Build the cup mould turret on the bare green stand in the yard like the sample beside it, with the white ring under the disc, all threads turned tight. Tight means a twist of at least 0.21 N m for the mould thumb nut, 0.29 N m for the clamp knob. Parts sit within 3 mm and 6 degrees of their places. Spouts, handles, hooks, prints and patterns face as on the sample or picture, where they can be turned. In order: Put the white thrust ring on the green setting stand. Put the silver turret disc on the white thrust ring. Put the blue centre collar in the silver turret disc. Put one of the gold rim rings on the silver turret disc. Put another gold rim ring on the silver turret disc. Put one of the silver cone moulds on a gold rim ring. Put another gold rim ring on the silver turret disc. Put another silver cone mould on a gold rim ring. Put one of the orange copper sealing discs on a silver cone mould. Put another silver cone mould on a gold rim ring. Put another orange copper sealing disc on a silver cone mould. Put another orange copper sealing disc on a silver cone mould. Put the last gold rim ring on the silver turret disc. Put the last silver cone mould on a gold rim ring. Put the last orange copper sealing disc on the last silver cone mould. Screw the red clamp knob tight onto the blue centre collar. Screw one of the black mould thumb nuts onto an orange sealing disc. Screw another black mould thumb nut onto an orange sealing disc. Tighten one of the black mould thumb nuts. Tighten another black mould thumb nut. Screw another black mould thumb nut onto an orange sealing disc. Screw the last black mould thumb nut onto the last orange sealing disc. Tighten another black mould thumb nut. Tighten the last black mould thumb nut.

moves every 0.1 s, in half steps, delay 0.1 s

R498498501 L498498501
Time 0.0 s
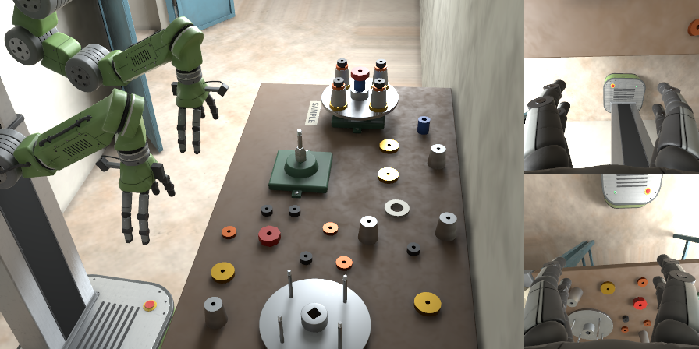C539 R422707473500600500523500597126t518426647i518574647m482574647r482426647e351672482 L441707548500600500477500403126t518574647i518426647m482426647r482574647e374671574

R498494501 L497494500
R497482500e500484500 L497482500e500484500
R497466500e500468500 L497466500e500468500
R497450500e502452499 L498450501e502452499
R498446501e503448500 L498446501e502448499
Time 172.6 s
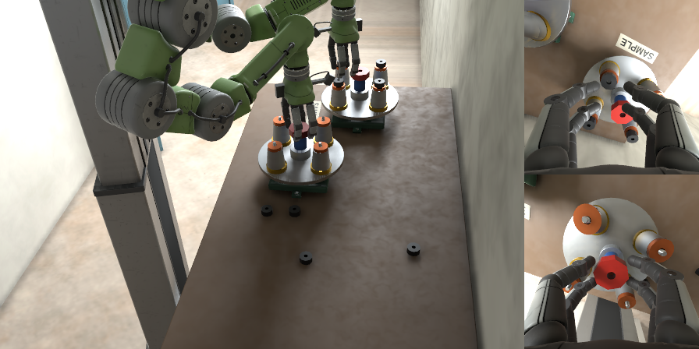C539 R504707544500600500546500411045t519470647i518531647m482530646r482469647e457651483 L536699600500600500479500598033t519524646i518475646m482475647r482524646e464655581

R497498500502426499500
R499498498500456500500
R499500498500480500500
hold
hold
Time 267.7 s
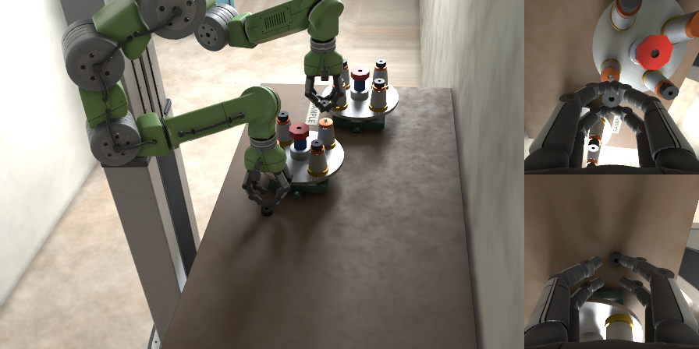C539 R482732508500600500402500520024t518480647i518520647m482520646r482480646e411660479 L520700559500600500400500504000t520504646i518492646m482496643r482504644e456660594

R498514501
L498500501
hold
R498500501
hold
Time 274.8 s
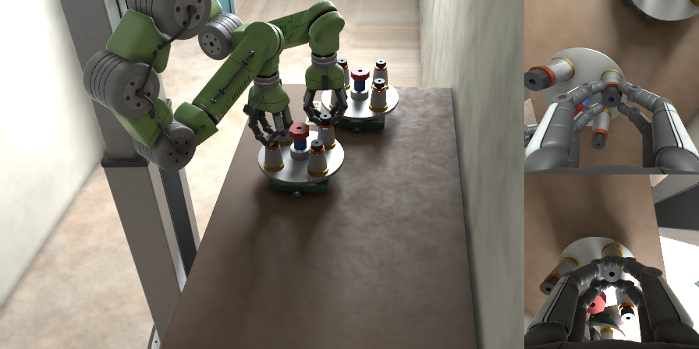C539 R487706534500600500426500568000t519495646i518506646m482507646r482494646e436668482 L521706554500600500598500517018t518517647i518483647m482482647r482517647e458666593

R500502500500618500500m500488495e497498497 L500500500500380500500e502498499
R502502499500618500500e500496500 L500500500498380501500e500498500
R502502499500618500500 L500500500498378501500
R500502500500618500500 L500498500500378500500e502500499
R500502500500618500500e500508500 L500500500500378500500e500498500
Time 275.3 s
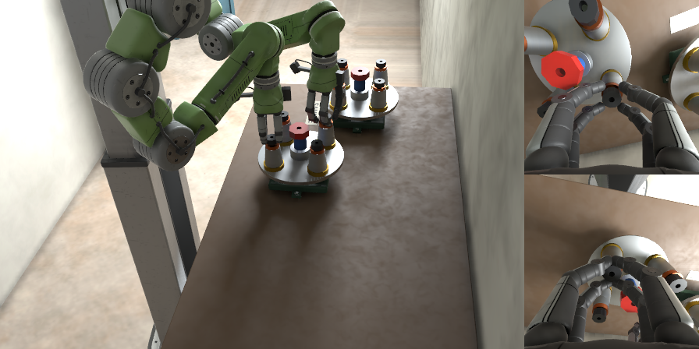C539 R487706534500600500521500598000t519495646i518506646m482506646r482494646e436669482 L521706554500600500532500595018t518517647i518483647m482482647r482517647e458666592

R502502499500618500500e499500498 L500500500500378500500e498496501
R502502499500618500500e499498498 L500500500500378500500e500500500
R502502499500618500500 L500500500500380500500e500498500
R502502499500612500500e500508500 L500500500500380500500
R500502500500602500500 L500500500500378500500e500500500
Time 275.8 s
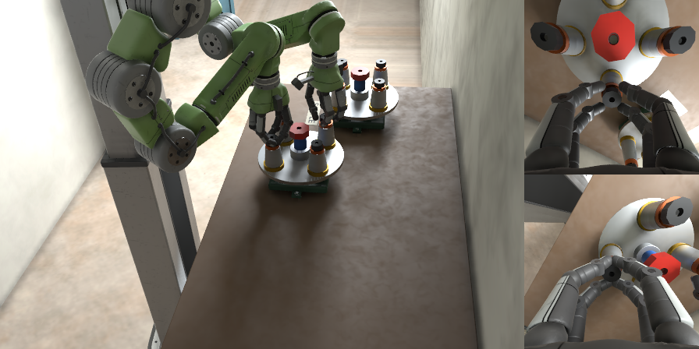C539 R487706534500600500594500533000t519495646i518506646m482506646r482494646e436669482 L521706554500600500433500574018t518517647i518483647m482482647r482517647e458666592

R499502498499572498500 L500498500500378500500e498494501
R500502500499542498500 L498500501500380500500
R502502499500520500500 L498500501500386500500
L500500500500396500500
L500500500500426500500
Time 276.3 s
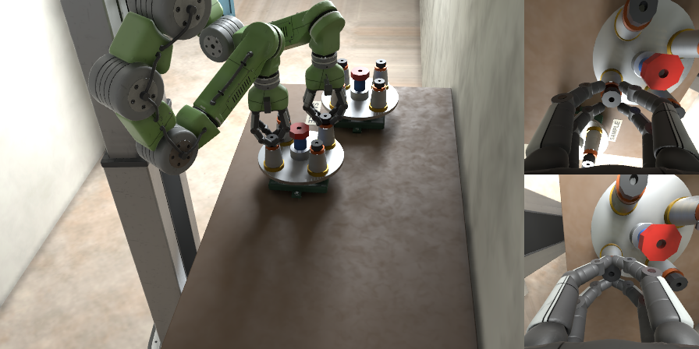C539 R487706534500600500600500496000t519495646i518506646m482506646r482494646e437671483 L521706554500600500402500482018t518517647i518483647m482482647r482517647e459668592

L502500499500456500500
L500500500500480500500
L500498500
hold
hold
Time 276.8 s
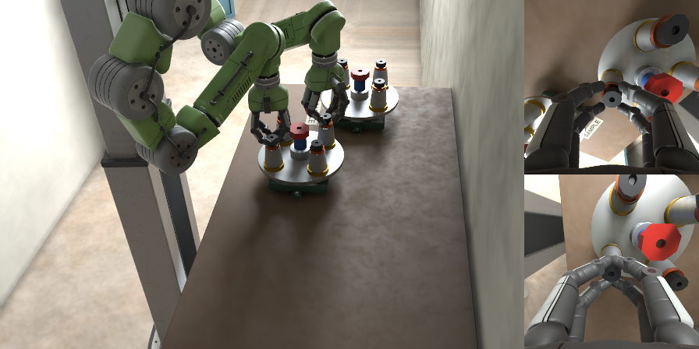C539 R487706534500600500600500496000t519495646i518506646m482506646r482494646e437671483 L521706554500600500407500462018t518517647i518483647m482482647r482517647e459669592

R500502500499496498500m500489495 L499500498500506500500t500497500i500503500m500503500r500497500
Rt499504497i500492496m500494497r500506497 L499500498500512500500t500495500i500505500m500505500r500495500
R500502500500494500500t499495499i500503498m500504499r500497499 L500500500500514500500t500495500i500505500m500505500r500495500
R500502500500490500500t499489500i500510500m500510501r500490501 L500500500500512500500t500495500i500505500m500505500r500495500
R500500500500470500500t499489501i500511501m500512502r500490501 L498500501500508500500t500495500i500505500m500505500r500495500
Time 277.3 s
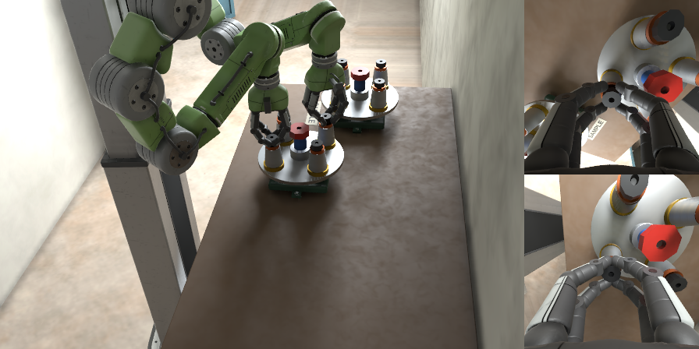C539 R487706534500600500600500500002t519490646i518508645m482509645r482491645e437671483 L521706554500600500405500470008t518512647i518488647m482487647r482513647e459669592

R498498501500444500500t500490501i500511502m500511502r500489502 L498500501500506500500t500495500i500505500m500505500r500494500
R497498500500416500500t500496501i500505501m500504501r500495501 L498500501500504500500t500495500i500501500m500505500r500500499
R497500500500396500500t500499500i500501500m500501500r500499500 L500500500500508500500t500500499m500506499
R498498501500386500500t500501500e499490498 L500500500500528500500t500496498i500507497m500505498r500493497e497488503
R500498503500384500500 L498500501500554500500t500493497i500512495m500509496r500487496
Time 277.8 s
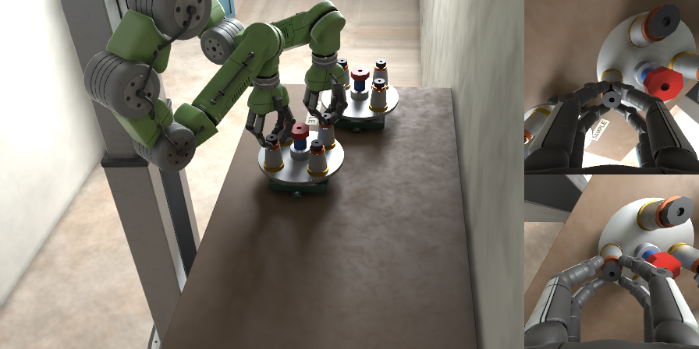C539 R487706534500600500574500568020t518482647i518518647m482518647r482482647e436668482 L521706554500600500402500480002t519508647i518490647m482492647r482512647e459668592

R500500500500384500500t500501500 L498498501500584500500t500493497m500507496r500487495
R500500500500384500500 L498498501500606500500t500493497i500510496m500509496r500489496
R497500500500384500500 L498498501499616498500t499493497i500512495m500510495r500489495
R497498500499384498500 L500498500499620498500t499492496i500513494m500510495r500489495
R498500501499384498500 L498498501500620500500m500510495
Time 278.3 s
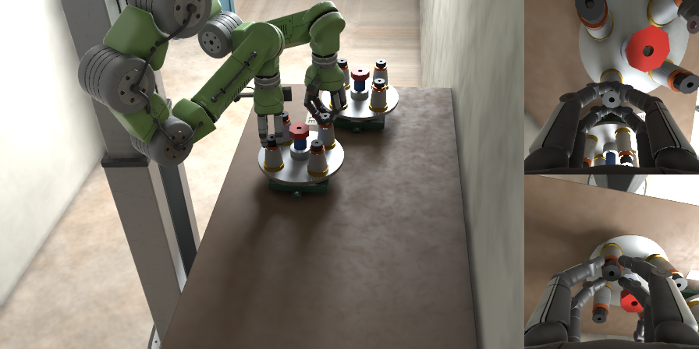C539 R487706534500600500480500598019t518483647i518517647m482518647r482483647e435663481 L521706554500600500423500564000t519506646i518493646m482496645r482505645e458664593

R498500501500384500500e499492498 L498498501500620500500e495474504
R500500500500384500500 L500498500500620500500
R500498500500382500500e499502498 L498498501500620500500
R497500500500382500500 L498498501500620500500
R498498501500384500500e500506500 L498498501500620500500
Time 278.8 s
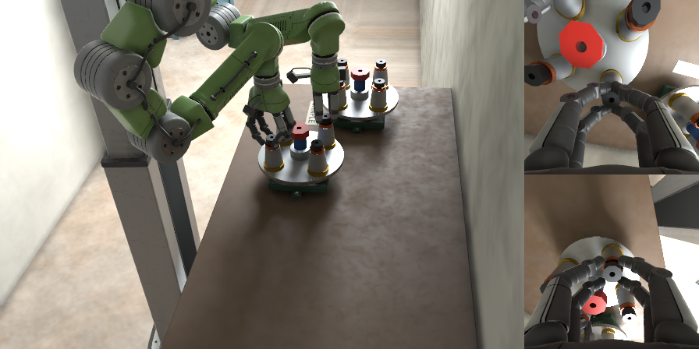C539 R487706534500600500406500534019t518483647i518517647m482518647r482483647e435661481 L521706554500600500518500598000t519504645i518494646m482496645r482504645e457658594

R498500501500384500500 L498498501500620500500e498500501
R500500503500384500500e500504500 L498498501500618500500
R498500501500384500500e500504500 L498498501500618500500e500504500
R498498501500384500500e500506500 L498498501500620500500e500502500
R497500500500382500500 L498498501500620500500e500506500
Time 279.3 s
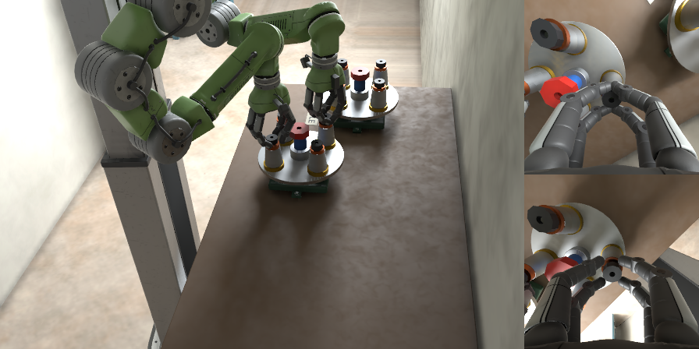C539 R487706534500600500422500437019t518483647i518517647m482518647r482483647e435662481 L521706554500600500594500533000t519504645i518494646m482496645r482504645e456658594

R498500501500382500500e499498498 L498498501500620500500
R500500500500384500500e500506500 L498498501500620500500e498498501
R498500501502384499500 L498498501500620500500
R498498501500382500500e499494498 L500498500500620500500e500500500
R498498501500384500500e500498500 L500498500500620500500e500504500
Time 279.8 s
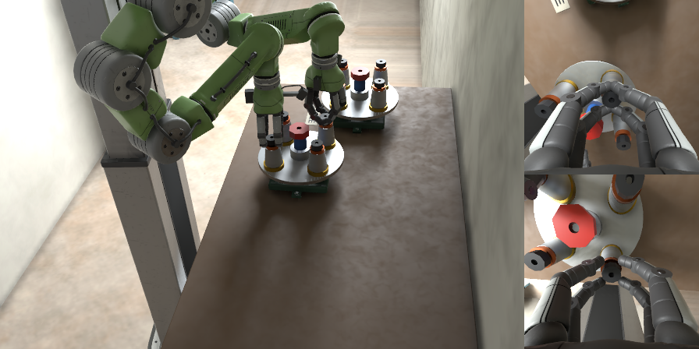C539 R487706534500600500514500401019t518483647i518517647m482518647r482483647e435661481 L520706554500600500576501435000t519504645i518494646m482496645r482504645e456657594

R500500500500390500500 L500498500499620498500
R500500500500402500500 L500498500500620500500e498500501
R500500500500428500500 L500498500500620500500e502504499
R500500500500458500500 L500498500500620500500
R498500501502482499500e500496500 L500498500500614500500e500500500
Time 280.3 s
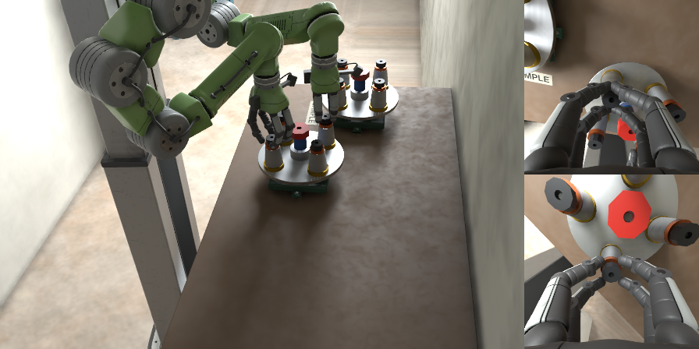C539 R487706534500600500577500436019t518483647i518517647m482518647r482483647e435659480 L520706554500600500481500402000t519504645i518494646m482496645r482504645e456657594

L500498500500602500500
R499498498 L500498500500574500500
L500498500500544500500
L500498500500520500500t499495498i500510496m500507497r500492497
Lt499496499i500508497m500505498r500494498
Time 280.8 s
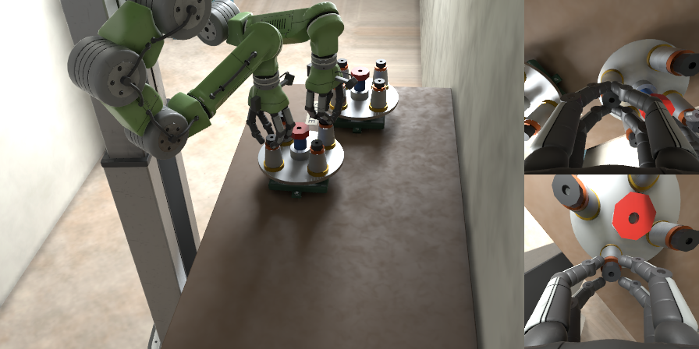C539 R487706534500600500578500438019t518483647i518517647m482518647r482483647e434658480 L521707554500600500431501428000t519504645i518494646m482496645r482505645e456656594

hold
Lt499494497i500510496m500507496r500491496
Rt500503500i500497500m500497500r500503500 Lt499495498i500508497m500506497r500493497
R500500500500504500500t500505500i500495500m500495500r500505500 L500498500500498500500t499499499i500504498m500502499r500497499
R500500500500508500500t500505500i500495500m500495500 Lt499507500i500495499m500494500r500506500
R500500500500510500500t500505500i500495500m500494500r500505500 L500498500500496500500t499511500i500490500m500488501r500511501
R498500501500510500500t500505500i500495500m500494500r500505500 L500500500500490500500t499511501i500489501m500487501r500512501
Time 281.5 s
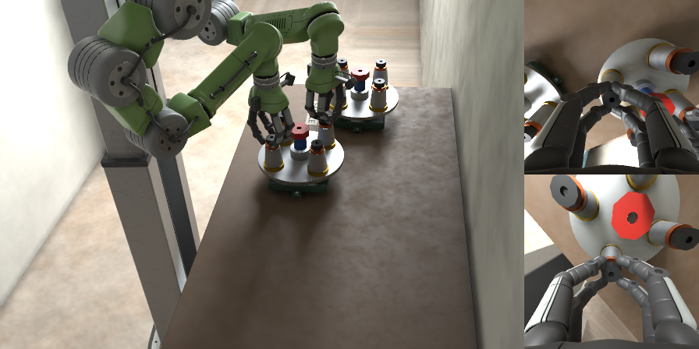C539 R487706534500600500576500435009t518488647i518513647m482513647r482487647e434659480 L521706554500600500431500428000t519508646i518492645m482494645r482507645e456656594

Rt500505500i500495500m500494500r500505500 L499498498500468500500t500509501i500490501m500489501r500511501
R500500500500504500500t500505500i500495500m500494500r500505500 L497500500500444500500t500503501i500496501m500496501r500506501
Rt500505500i500495500m500494499r500506500 L498498501500416500500r500501500
R500500500500508500500t500503499i500497499m500496498r500504499 L498498501500394500500t500499500i500501500m500501500
R500500500500530500500t500507497i500491497m500490496r500510496 L500498500500384500500
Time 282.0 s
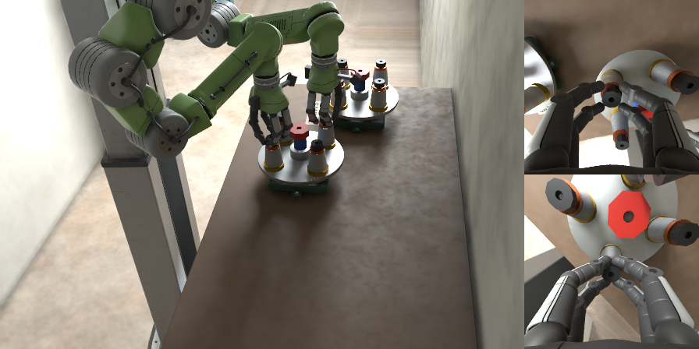C539 R487706534500600500573500431000t518493648i518508647m482508648r482491648e434659480 L521706554500600500471500404020t518518647i518482647m482482647r482518647e457659593

R500500500500556500500t500511495i500486494m500484493r500515493 L500500500500380500500r500499500
R500500500498588501500t500512495i500485493m500483493r500516493 L500500500500380500500
R500500500500610500500t500510495i500488494m500486494r500513494 L500500500500380500500
R498500501500622500500t500510495i500487493m500487493r500512494 L500500500500380500500
R501498502500624500500t499511495i500486493m500486493r500513494e503514503 L500500500500380500500e503514497
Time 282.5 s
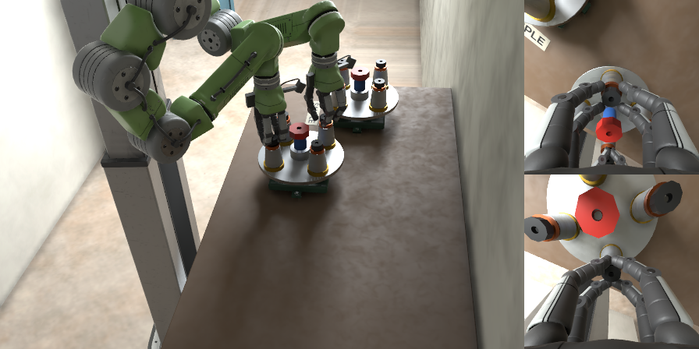C539 R487706534500600500513500401000t519494647i518506647m482504647r482495646e435664481 L521706554500600500569500428018t518517647i518483647m482483646r482517647e458665593

R501498502500624500500e503500503 L498500501500382500500e500502500
R501498502500626500500 L498500501500382500500
R500498500500626500500 L498500501500380500500e500500500
R501498502500624500500r500512494 L500500500500380500500
R501498502498624501500 L500500500500380500500e500494500
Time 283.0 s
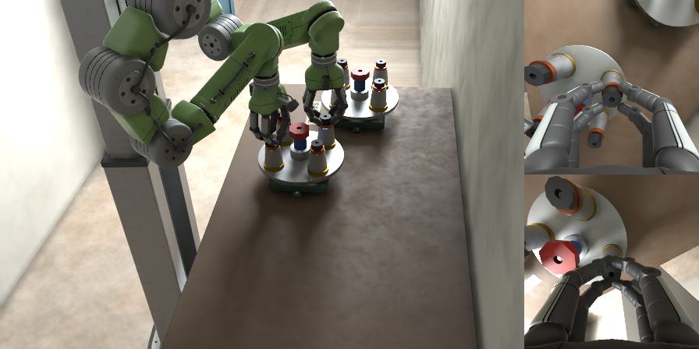C539 R487706534500600500418500443000t519496646i518505646m482504646r482495646e436667481 L520706554500600500597500524018t518517647i518483647m482483646r482517647e458666593

R500498500500624500500e504508505 L500500500500380500500e500492500
R500498500500624500500e501500502 L500500500500380500500e500492500
R500498500500624500500t499508496i500488495m500487494r500511495e500496500 L500500500500380500500
R500498500500626500500e501498502 L500498500500380500500e502500499
R500498500500626500500e501498502 L500498500500380500500
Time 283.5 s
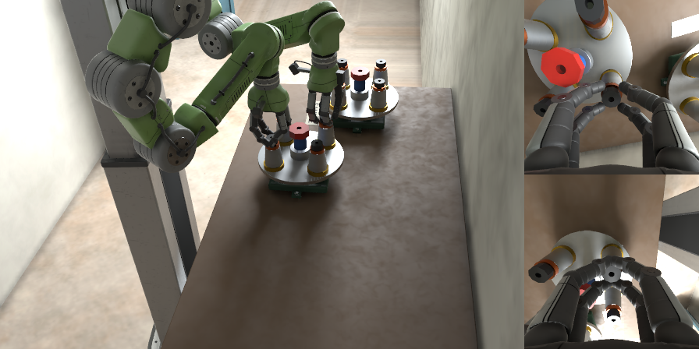C539 R487706534500600500412500547000t519496646i518505646m482504647r482496646e436668482 L521706554500600500527500596018t518517647i518483647m482483646r482517647e458666592

R500498500500624500500e501498502 L498500501500380500500e498494501
R500500500500624500500i500489494m500488494r500510495e501498502 L498500501500380500500e498496501
R500500500500626500500e500500500 L498498501500380500500
R500498500500626500500e500498500 L500500500499380498500e500502500
R500498500500626500500e500498500 L499500498499380498500e498496501
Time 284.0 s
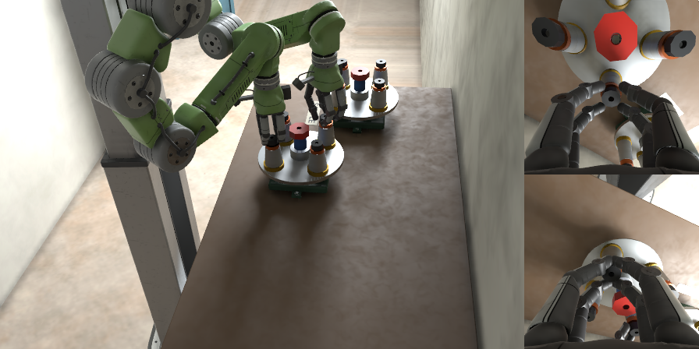C539 R487706534500600500502500600000t519496646i518505646m482504647r482496646e436668482 L521706554500600500429500571018t518517647i518483647m482483646r482517647e458666592

R500498500500624500500i500488494m500487493r500511494 L500500500500382500500
R500498500500624500500e500502500 L498500501500388500500
R500498500500624500500e499494498 L500498500500398500500
R500498500500618500500t499509496i500487494m500486494r500512494 L499500498500426500500
R500498500502606499500 L499500498500456500500
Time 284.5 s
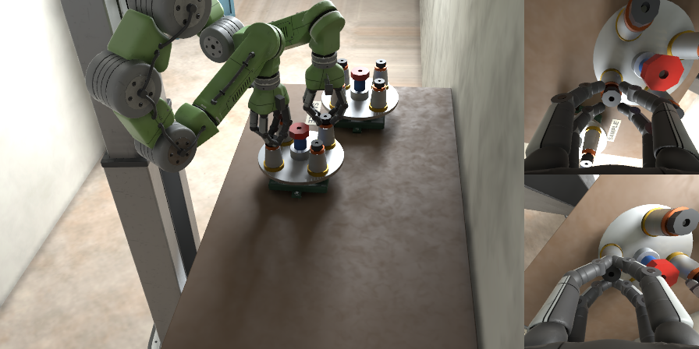C539 R487706534500600500590500544000t519496646i518505646m482504646r482495646e436669482 L521706554500600500402500482018t518517647i518483647m482483646r482517647e459669592

R500498500502576499500 L498500501500482500500
R498498501500544500500t499508496i500489495m500489494r500511495
R498498501500520500500t499506497i500492496m500491495r500508496 L498500501500500500500
Ri500493497m500492496r500507497
Rt499507497i500491496m500490495r500509496
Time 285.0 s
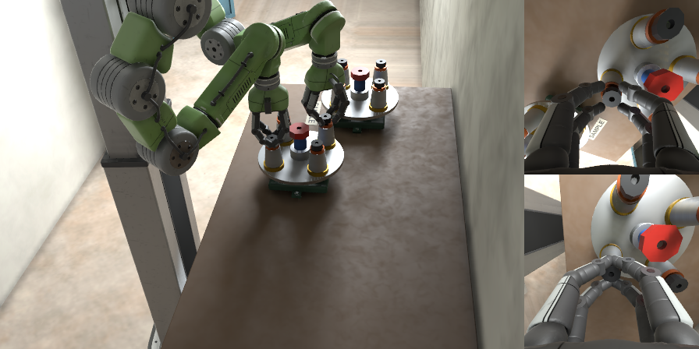C539 R487706534500600500600500497000t519496647i518505646m482504646r482495646e437671483 L521706554500600500405500469018t518517647i518483647m482483646r482517647e459669592

Rt499506497i500492496m500491496r500508496
hold
hold
Ri500491496r500509496
L498498501
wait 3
Rt499505498i500493497m500493497r500507497 Lt500494500i500505500m500505500r500495500
R498498501500498500500t499498499i500501499m500501499r500500499 L497498500500502500500
R498498501500496500500t499490500i500509500m500510500r500491500 Lt500494500i500505500r500495500
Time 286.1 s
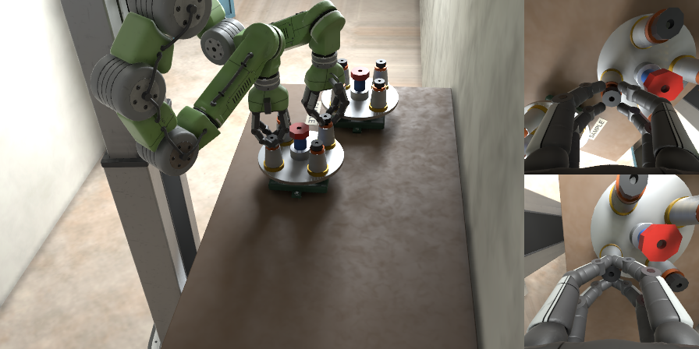C539 R487706534500600500600500498000t519495647i518505646m482505647r482494646e437671483 L521706554500600500405500470011t518513647i518486647m482486647r482514647e459669592

R498498501500490500500t499488500i500512500m500512500r500489500 L498500501500504500500t500494500i500505500m500505500r500494500
R498498501500470500500t499488501i500512501m500513501r500488501 L500500500t500494500i500505500m500505500r500495500
R496498501500446500500t500494500m500508500 L500500500500504500500t500499500i500501500m500505500r500494500
R497498500500418500500t500499500i500502500m500503500r500497500e495478494 Lm500505500r500499499
R500498500499396498500r500501500 L498500501499506498500t500495498i500506498m500504498r500495498
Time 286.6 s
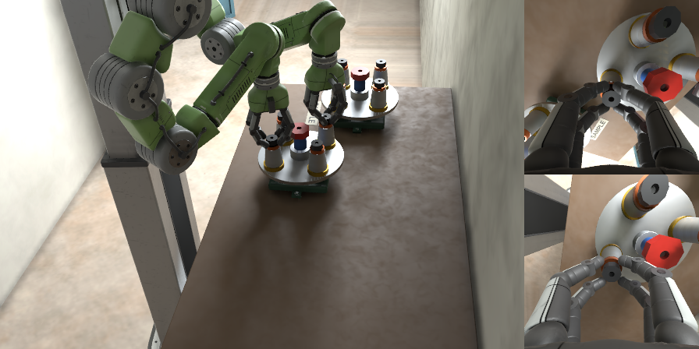C539 R487706534500600500594500533020t518482647i518518647m482518647r482482647e436669482 L520706554500600500404500473005t518509647i518488647m482491647r482510648e459669592

R500500500500386500500i500499500m500499500r500501500 L498500501499528498500t500491496i500511495m500508496r500490495
R498500501500384500500 L498500501500554500500i500512495r500489495
R498498501500384500500 L498498501500584500500t500492497m500508496
R498498501500384500500 L498498501500606500500t500493497i500510496m500509496r500491496
R497500500500384500500 L498498501500618500500t500494498i500508497m500507497r500492497
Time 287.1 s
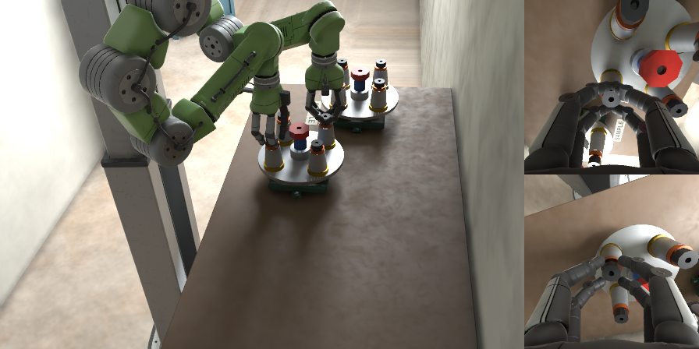C539 R487706534500600500521500598018t518483647i518517647m482517646r482483647e435663481 L520706554500600500404500527000t519505646i518492646m482493645r482506645e458666593

R497500500500384500500 L500498500500620500500t499494497i500510496m500509496r500491496
R498500501500384500500 L500498500500620500500t499493496i500512495m500510495r500489495
R500500500500384500500e500504500 L497498500500620500500t499492496i500513494m500510495r500489495
R500500500500384500500 L497498500500620500500
R498498501502384499500e500510500 L497496500500620500500i500511495
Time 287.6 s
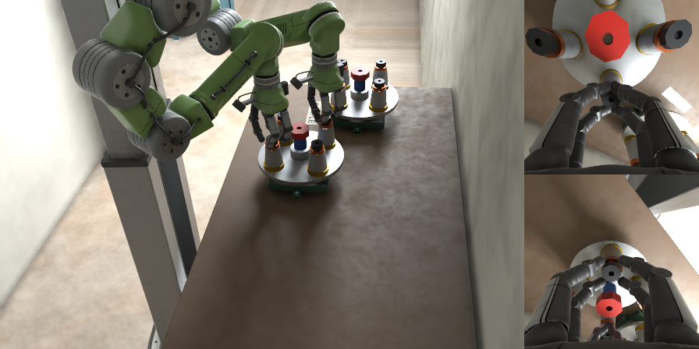C539 R487706534500600500428500569018t518483647i518517647m482517646r482483647e435661481 L521706554500600500476500597000t519504645i518494645m482495645r482504645e457662593

R497498500500384500500 L497496500500620500500
R497498500500382500500e500506500 L497496500500620500500
R497500500499384498500e500508500 L497496500500618500500
R498500501502384499500 L497498500500618500500e498492501
R498498501500384500500e499500498 L497498500500620500500e498504501
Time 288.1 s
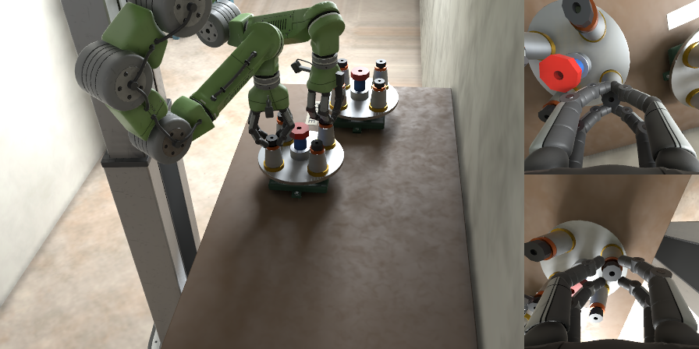C539 R487706534500600500404500474018t518483647i518517647m482517646r482483647e435661481 L521706554500600500572500569000t519504645i518494645m482495645r482505645e456657594

R497500500500384500500 L497496500500620500500
R498498501500384500500e500502500 L498496501500620500500e498498501
R497498500500382500500e500502500 L498498501500620500500e500502500
R498500501500382500500e500504500 L498496501500620500500e500502500
R497500500500384500500e499500498 L498496501500620500500e500498500
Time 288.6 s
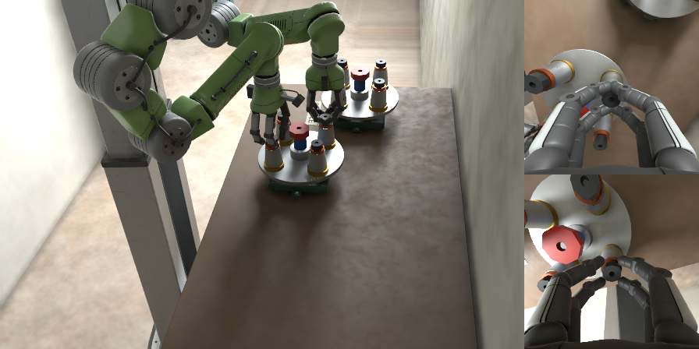C539 R487706534500600500473500404018t518483647i518517647m482517646r482483647e435662481 L521706554500600500596500471000t519504645i518494645m482495645r482505645e456657594

R498500501500384500500e500500500 L498498501500620500500e500500500
R498500501500384500500e499498498 L498498501500620500500e500502500
R498498501500390500500e499500498 L498498501500620500500
R498498501500402500500 L498498501500620500500e500500500
R498500501500428500500 L498498501500620500500e500506500
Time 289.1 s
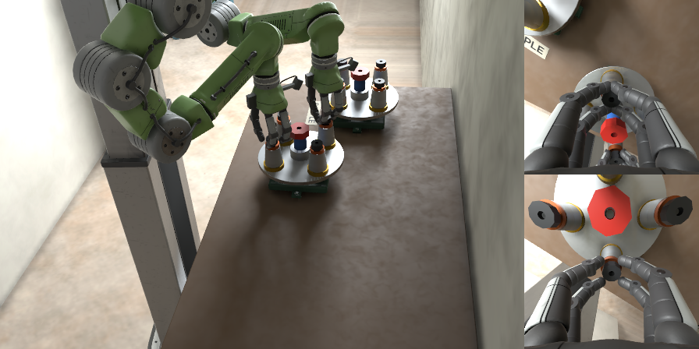C539 R487706534500600500564500423018t518483647i518517647m482517646r482483647e435661481 L521706554500600500522500402000t519504645i518494645m482496645r482505645e456657594

R498500501500458500500 L498496501500620500500
R498500501502482499500 L498498501500614500500e500496500
L498498501498602501500
Re499502498 L498496501500574500500e500500500
R500498500500500500500 L498498501500544500500
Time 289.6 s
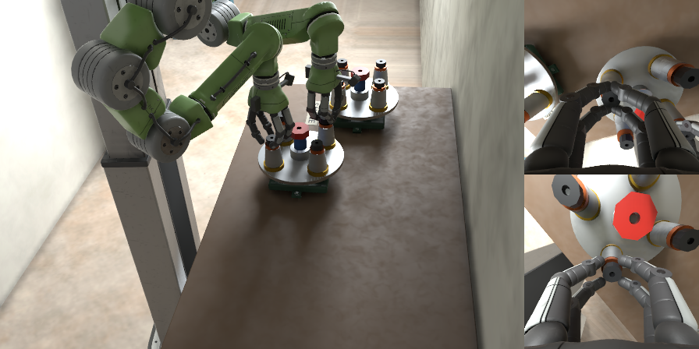C539 R487706534500600500578500437018t518483647i518517647m482517646r482483647e435660480 L520706554500600500437500422000t519504645i518494645m482496645r482505645e456657594

L498498501500518500500
L498496501500506500500
R497498500
hold
hold
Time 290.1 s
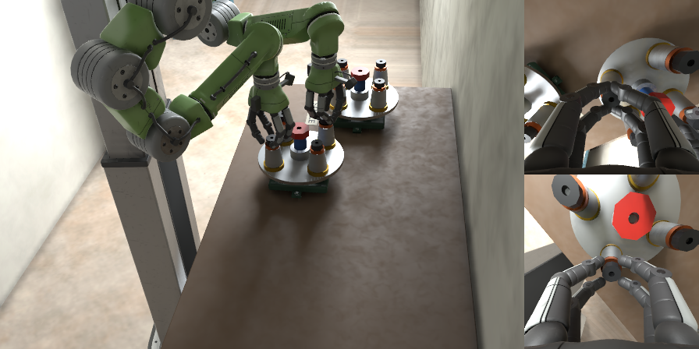C539 R487706534500600500578500437018t518483647i518517647m482517646r482483647e435660480 L520706554500600500430500428000t519504645i518494645m482496645r482505645e456657594

R498500501
hold
R498502501 L498494501
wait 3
Rt500505500i500495500m500495500r500505500 L498494501500498500500t499495497i500509496m500507497r500492496
R498498501500502500500 Lt499502499i500501498m500499499r500500499
R498498501500504500500t500505500i500495500m500495500r500505500 L498494501500496500500t499510501i500493501m500491501r500509501
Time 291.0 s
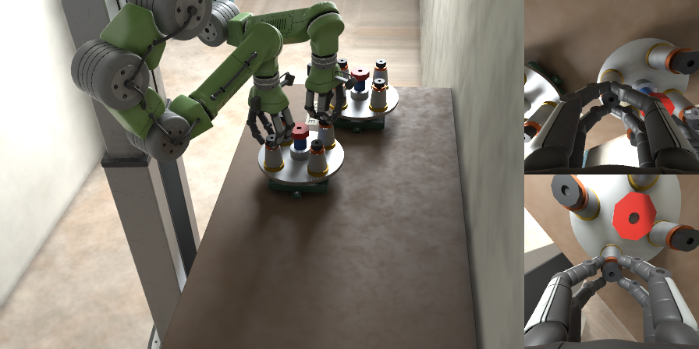C539 R487706534500600500577500437012t518487647i518514647m482514647r482486647e435660480 L520706554500600500431500427000t519505645i518493645m482495645r482505645e456657594

Rt500505500i500495500m500495500r500506500 L498496501500490500500t499512501i500490501m500488501r500512501
R497500500500502500500t500505500i500495500m500495500r500505500 L497496500500470500500t499512501i500489501m500488502r500512501
R497500500500504500500t500505500i500495500m500500499r500506500 L497500500500444500500i500493501r500509501
Rt500505500i500494500r500506500 L497500500500416500500t500502500i500497500m500497500r500503500
R500500500500506500500t500503498i500496498m500495498r500504498 L498500501500394500500t500499500r500499500
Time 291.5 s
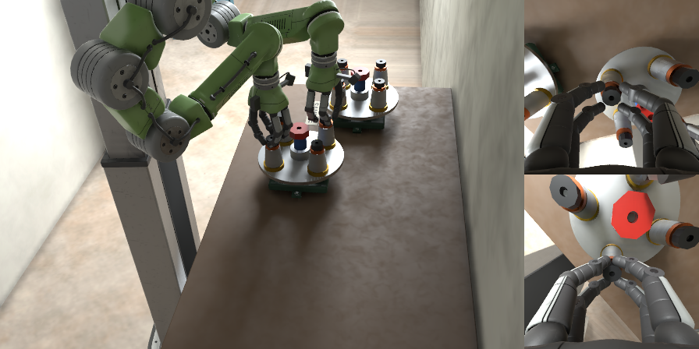C539 R487706534500600500575500434000t519493647i518509647m482512646r482492647e435661480 L520706554500600500462500407020t518518646i518482647m482482647r482519646e457658594

R500500500500526500500t500506497i500491496m500488497r500509496 L500500500500384500500i500501500m500501500
R500500500500554500500t500509496i500486493m500483495r500514493 L500500500500380500500r500499500
R500500500500582500500t500507498i500490496m500489497r500510496 L499500498500380500500
R498498501500602500500t500505498 L497500500500380500500
R498498501500614500500t499506497i500491496m500491496r500509496e504510502 L498500501500380500500e503514497
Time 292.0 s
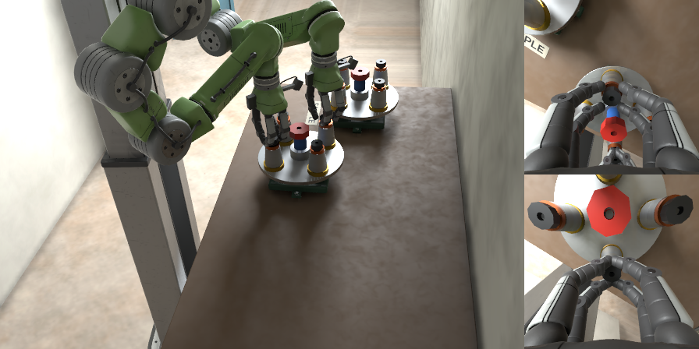C539 R487706534500600500532500405000t519495646i518505646m482506646r482494646e435664481 L520706554500600500561500421018t518517646i518483646m482483647r482517646e458664593

R498500501500616500500t499507497i500489495m500489495r500511495e501500502 L498500501500380500500e502504499
R498500501500616500500t499508496i500488494m500488494r500512494 L498500501500380500500
R498498501500616500500i500488494m500487494r500513494 L498498501500380500500e502500499
R498498501500618500500i500488494e503512503 L500498500500380500500e502494499
R498498501500618500500e501500502 L497500500500382500500e500494500
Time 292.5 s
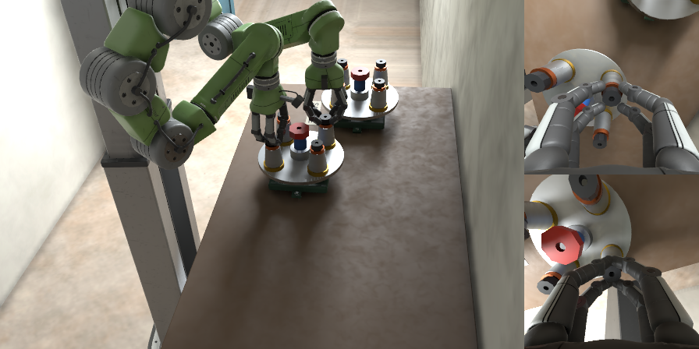C539 R487706534500600500435500424000t519496646i518505646m482506646r482495646e435666481 L520706554500600500599500514018t518517646i518483646m482483647r482517646e458665593

R498498501500616500500e500494500 L498500501500382500500e500500500
R498498501500616500500 L498498501500380500500
R498498501500616500500 L500498500500378500500e502500499
R498498501500616500500e504510505 L500500500500380500500e500496500
R498498501500616500500 L498500501500380500500e498492501
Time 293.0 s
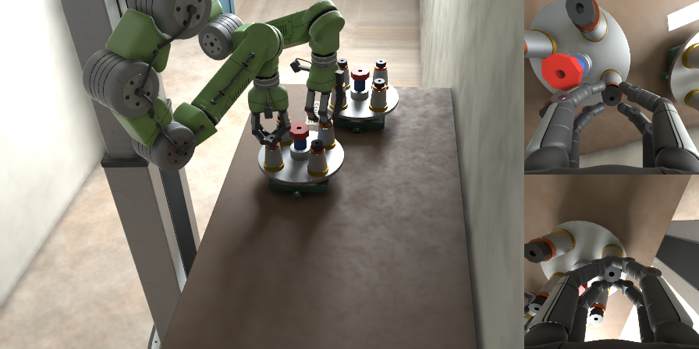C539 R487706534500600500401500515000t519496646i518505646m482506646r482495646e436668481 L521706554500600500537500593018t518517646i518483646m482483647r482517646e458665593

R498498501500618500500e503506503 L498500501500380500500e498494501
R498498501500618500500e503502503 L498500501500380500500e500494500
R498498501501616502500e501498502 L498498501500380500500e500494500
R498498501501616502500e501498502 L498500501499380498500e500496500
R498498501500616500500e501496502 L498500501499380498500
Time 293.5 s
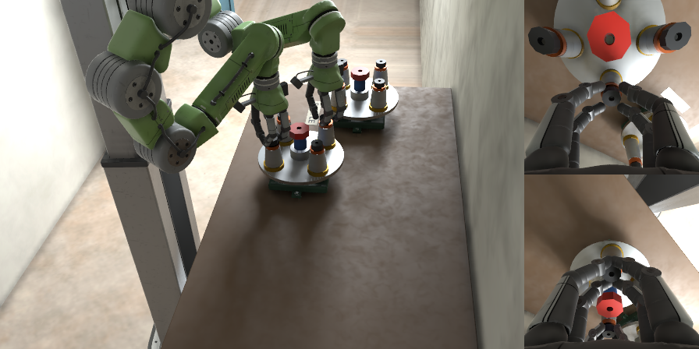C539 R487706534500600500462500593000t519496646i518505646m482506646r482495646e436669482 L521706554500600500437500578018t518517646i518483646m482483647r482517646e458664593

R498498501500616500500e501498502 L498500501500380500500e500510500
R498500501500618500500e501500502 L498498501500382500500e502502499
R498498501500618500500 L498498501500388500500
R498498501500616500500e501500502 L498500501500398500500
R498500501500616500500e499496498 L500500500500426500500
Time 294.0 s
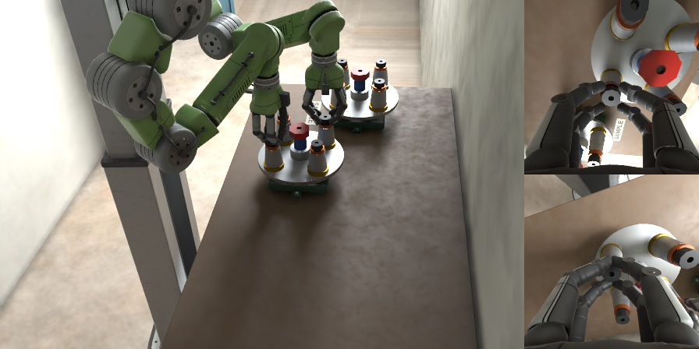C539 R487706534500600500559500580000t519496646i518504646m482505646r482495646e436669482 L520706554500600500401500489018t518517646i518483646m482483647r482517646e458666592

R498498501500616500500e499496498 L500498500500456500500
R498498501500610500500 L497498500500482500500
R498498501500600500500 L497500500500494500500
R498498501500572500500 L498500501
R498498501502542499500
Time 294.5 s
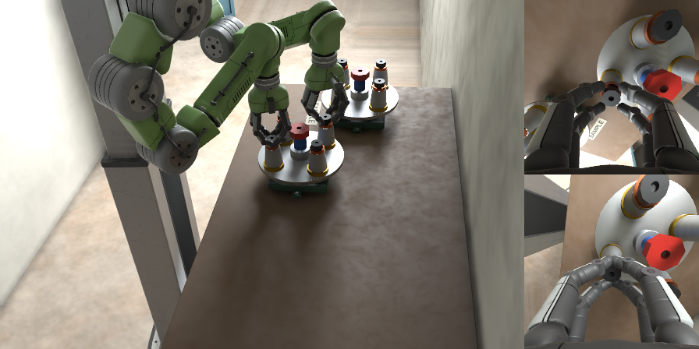C539 R487706534500600500600500505000t519496646i518504646m482505646r482495646e437671483 L521706554500600500405500469018t518517646i518483646m482483647r482517646e459667592

R498498501502518499500t499506497i500490495m500490495r500510495
R498498501500506500500t499507497i500489495m500489495r500512495
Rt499505498i500492497m500492497r500508496
hold
Ri500492496m500491496r500509496
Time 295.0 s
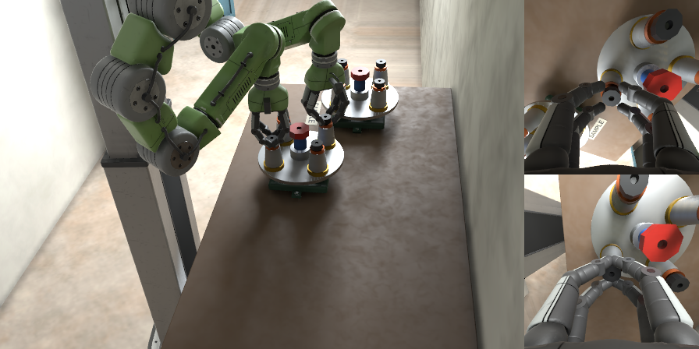C539 R487706534500600500600500497000t519496646i518505646m482506646r482495646e437671483 L521706554500600500405500469018t518517646i518483646m482483647r482517646e459667592

hold
L498500501
L498502501
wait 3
Rt500504498i500493497m500493497r500507497 L499500498499498498500t500496500i500505500m500505500r500496500
R498500501500498500500t500498499i500501498m500500498r500500498 L499500498499494498500
